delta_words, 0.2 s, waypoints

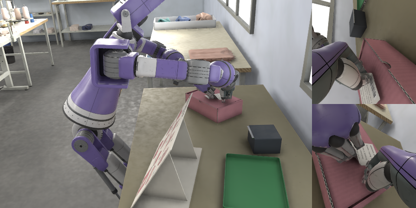R 306 708 1460, -7 100 -1, 28 3 96, 0, tips 19 63 103, 21 43 63, 6 40 64, -10 38 59. L 253 682 1502, 61 75 26, -43 2 90, 0, tips 16 -42 123, 17 -53 124, 7 -45 63, -10 -43 56. Base. Camera 1579, -2 43 90, 100 5 0

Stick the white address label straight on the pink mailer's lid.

R left 3 down 13 near 4 tipnear 1t498491512i500499501m500499501r500500500 L right 7 up 5 away 2 tipnear 2 ccw 1 tipleft 3t499496499i500501500m500500500r500500500 B500500500
